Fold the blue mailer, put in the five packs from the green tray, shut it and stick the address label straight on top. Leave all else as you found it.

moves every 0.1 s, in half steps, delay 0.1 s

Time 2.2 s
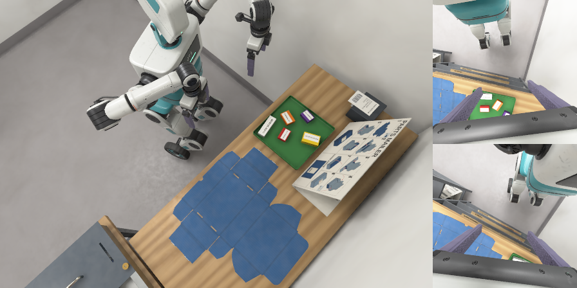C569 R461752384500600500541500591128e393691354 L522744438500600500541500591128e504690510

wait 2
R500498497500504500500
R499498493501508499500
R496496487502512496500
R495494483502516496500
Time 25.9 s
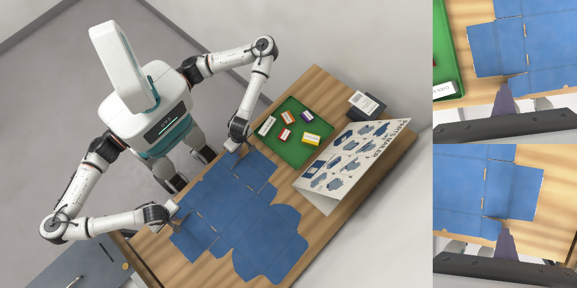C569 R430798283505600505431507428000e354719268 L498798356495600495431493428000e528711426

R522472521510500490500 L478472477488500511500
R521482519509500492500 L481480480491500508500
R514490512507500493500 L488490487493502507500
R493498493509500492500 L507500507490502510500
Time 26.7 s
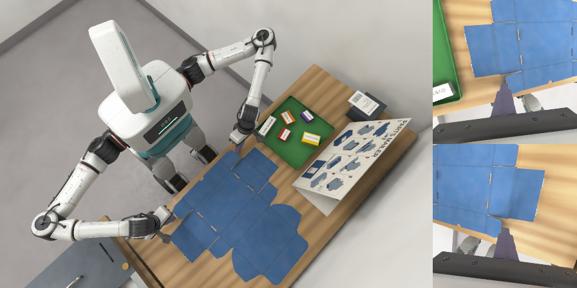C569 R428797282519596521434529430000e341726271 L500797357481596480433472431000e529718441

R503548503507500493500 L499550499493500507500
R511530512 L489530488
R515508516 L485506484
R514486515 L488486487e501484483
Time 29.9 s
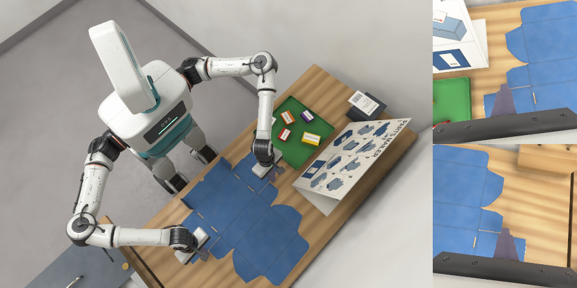C569 R466798245523595478431501427000e376716267 L539798321523595477431499428000e526711409

R506508486e504504499 L513508493
hold
hold
hold
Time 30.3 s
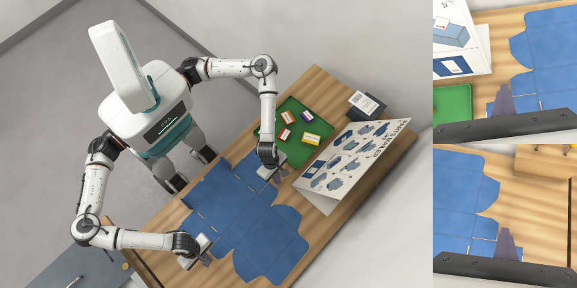C569 R468800241525594477431500428000e379718266 L542800320525594476431500428000e526713407

hold
R503514497 L504512496
R506526495 L507526493
R504528496 L503528494
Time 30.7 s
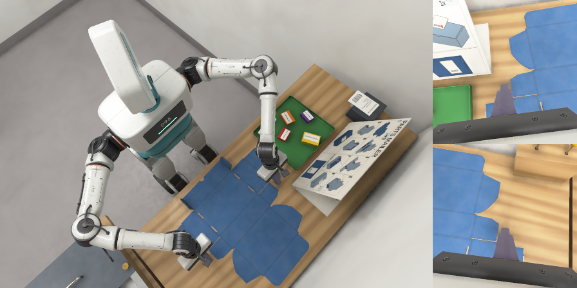C569 R468802241525594476431500428000e379718266 L543802319525594476431500428000e526714407

R501520501 L500520497
R504510507 L495510494
R510502510 L490502490
R512502513 L489500488
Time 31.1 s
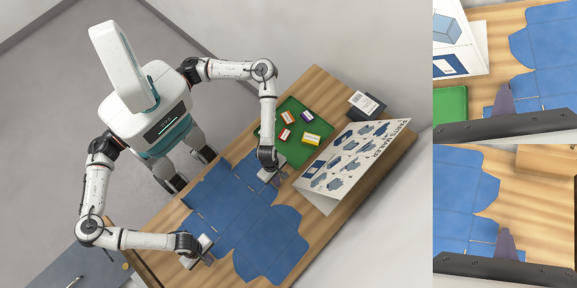C569 R469805241525594476431500428000e381720266 L542805318525594476431500428000e526716405

R510502510 L493500493
R507502507 L496500496
hold
R505494506503500497500 L497492497
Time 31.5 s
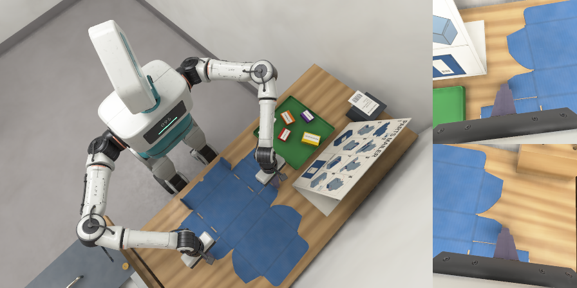C569 R470805242524594476431499428000e382720266 L541805317525594477431500428000e526716404

R507484507504500496500 L496482496497502503500
R507472507506500495500 L493472493494502505500
R510466510507498493500 L490466490491500508500
R512464513510498490500 L488464487490500510500
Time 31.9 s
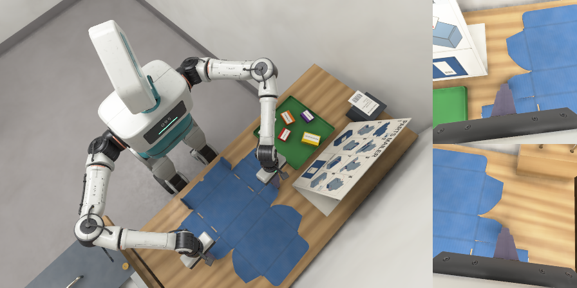C569 R470801243526594478431503428000e381719266 L541801317523594475431498428000e526715405

R518464516512500489500 L484464482490500510500
R521466519510500488500 L479468481488500511500
R522472521510500488500 L478472479488502511500
R518482519509500492500 L482482481491502508500
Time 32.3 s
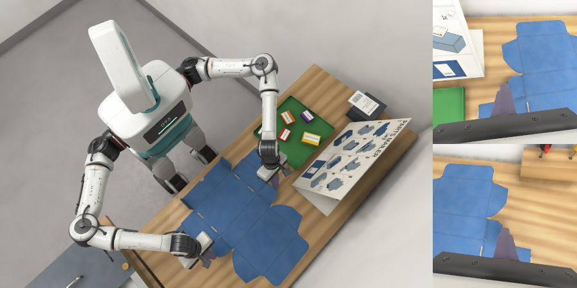C569 R473793246533593485431513428000e378718266 L538793314517593468432488428000e527714408

R511490512506500495500 L488490487494500505500
R493498493509500492500 L507500507491500508500
R475508474513498488500 L526510528487500512500
R467530465515500486500 L533530535485500514500
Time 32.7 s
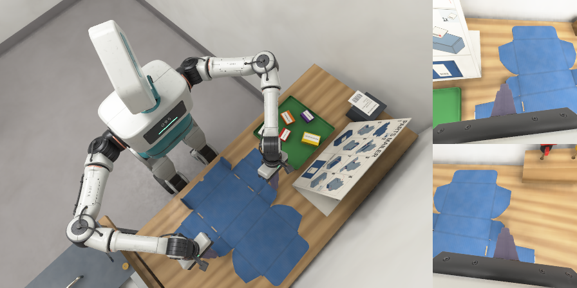C569 R473792246538592491432521429000e375719266 L538792314511592462432479429000e528715412

R471550469513500488500 L529550531487502512500
R485558484510500490500 L515556513490500510500
R503548500507500493500e493520498 L500548497493500507500
R511528512 L489528488
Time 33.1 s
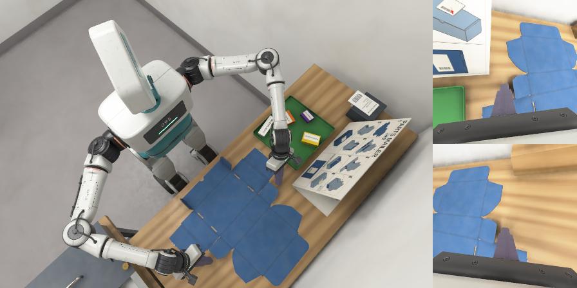C569 R469802241546589499435533432000e367728264 L543802318503589454434467432000e532724422

R515506516 L486508485
R512486516 L486488488
R510472510 L489472491e496480493
R511468512 L488468487e495478491
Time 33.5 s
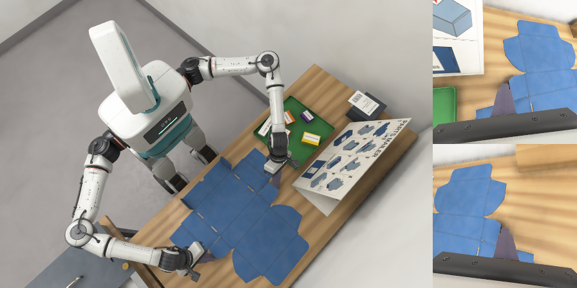C569 R471802244547588500435534432000e369728264 L540802316503588453434466433000e532725420

R515472516 L484470482
R521476522 L479476478
R525478526 L475478474
R527484529 L474484472
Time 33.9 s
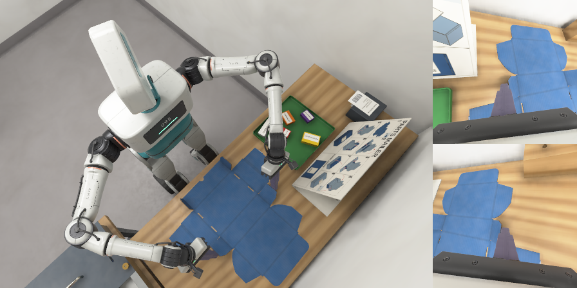C569 R475796247547588499435534432000e371725265 L537796312503588453434466432000e530721418

R529488531 L471488469
R530496532496500504500 L470496468504500496500
R534502534490500510500 L466502466510500490500
R533508532488500511500 L467508468512500489500
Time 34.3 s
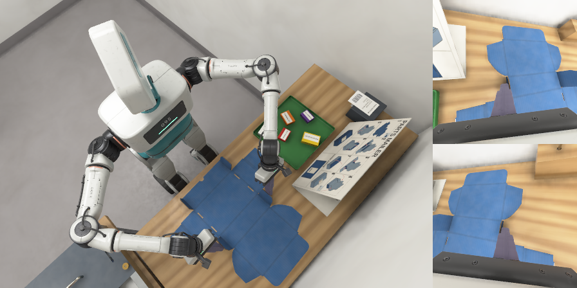C569 R482794254545589497434530431000e376722265 L530794305505589456434470432000e529719410

R527512529490500510500 L471512469510500490500
R525518526491500508500 L475518474509500492500
R523524525493500507500e542490513 L478524477507500493500
R519530520496500504500e536498510 L482530481504500496500
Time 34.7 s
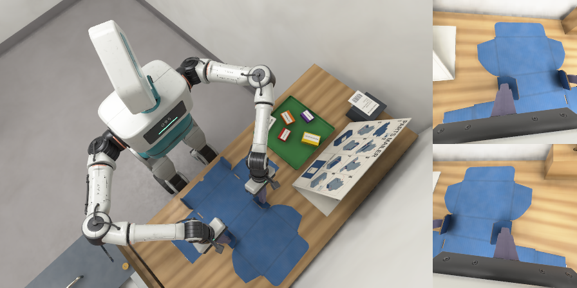C569 R488797261538592490432520429000e387719268 L524797299512592463432480430000e524716398

R514530515497500503500e528504507 L486532485503500497500
R508528509 L492528491
R503516503 L494514500501500499500
R490474495501498507500 L488466525504500496500e495464515
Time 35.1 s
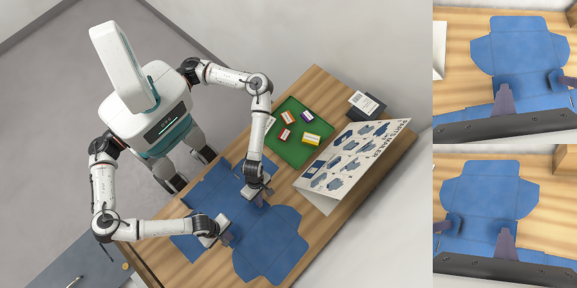C569 R490803264536592488432517429000e394719269 L521803296513593465432483429000e521718391

R481434488502498517500 L476420553506500495500e495432538
R482410490506498530500 L454404571507500493500
R485414490511498541540 L432414580507500493540
R484440480512496539540 L421436588507500493540
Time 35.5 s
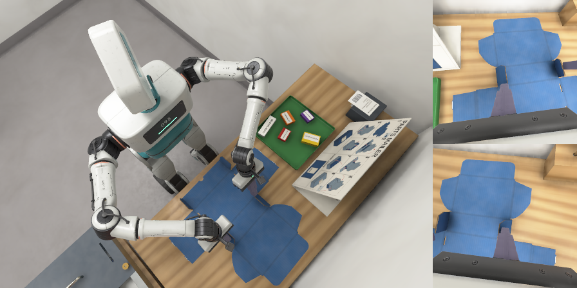C569 R487788261520598492431508429000e397714272 L513787308518593468431489429000e520707398

R480468472509496527540 L416458598506500492540
R484488480504500516540 L416482603505500490540e477448543
R495496491500500506540 L419502606503500489540e475454535
R500500500499500501522 L428512598503498492528e477464522
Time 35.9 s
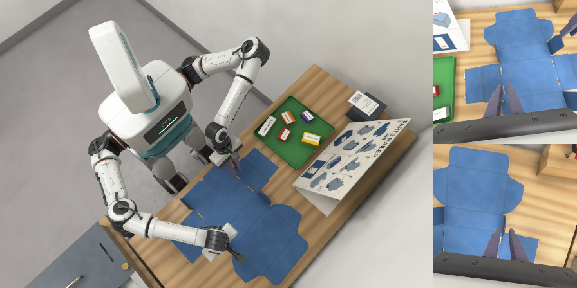C569 R483782257503600498431500428034e409714278 L495779330525592471430496428028e516694409

L442512582502498493500e480472511
L467508547e487484504
R500500497
L499502501
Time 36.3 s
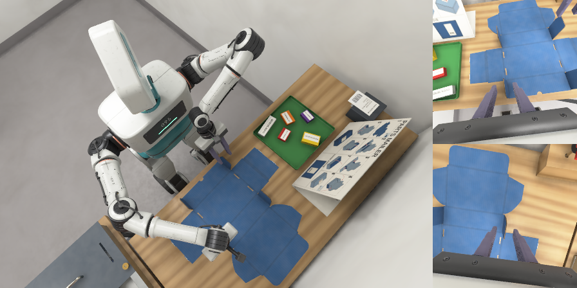C569 R484782257502600497431500428045e409714278 L486781344530591471431500428045e512687413

hold
R500506500 L497504500
R501532504 L500526494
R501560504 L503552489
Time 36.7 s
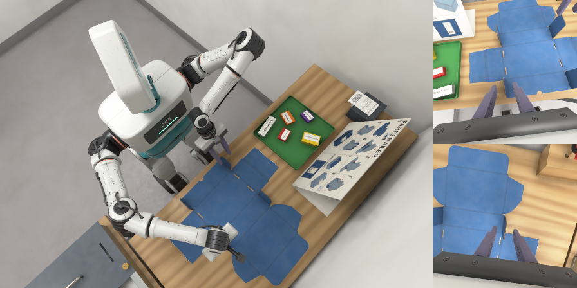C569 R484783257503600497431500428045e409714278 L485782344530591471431500428045e512687412

R503568503 L506558486
R503558506501500499460 L505548487500502500460
R501532504501500499460 L502526496500502500460
R500510500500500500460 L500508500500500500460
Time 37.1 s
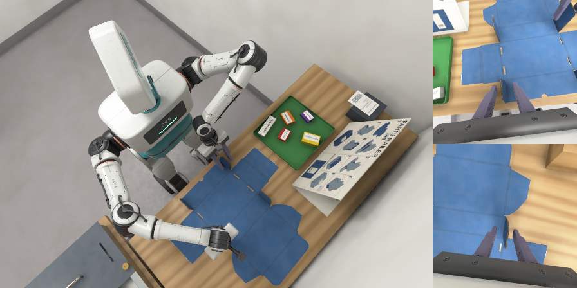C569 R484796258502600498431500428045e409720276 L486794341529591472430500428045e513692404

hold
R500500500500500500476 L500500500500500500466
hold
hold
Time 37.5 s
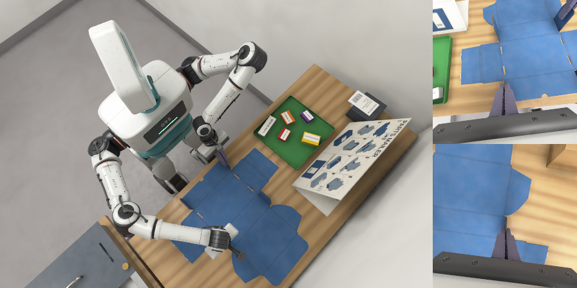C569 R484797258503600498431500428003e409720276 L486794341529591472430500428002e513693404

hold
hold
hold
R500500500497500500500
R497498500493500496500 L503496497507500507500
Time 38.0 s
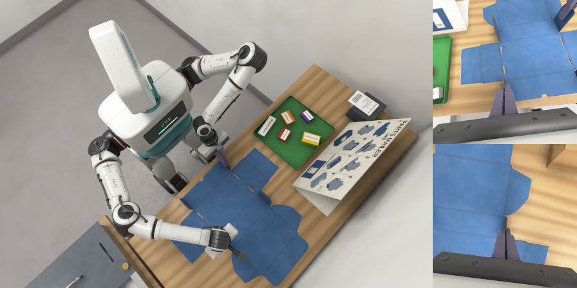C569 R484797258503600498431500428002e409720276 L486794341529591471430500428002e513693404

R496494501489500488500 L507494493515500513500
R493492504481500480500 L513494491525500523500
R490490507474500472500 L516494488532500531500
R486490508468500469500e425458488 L519496485537498537500
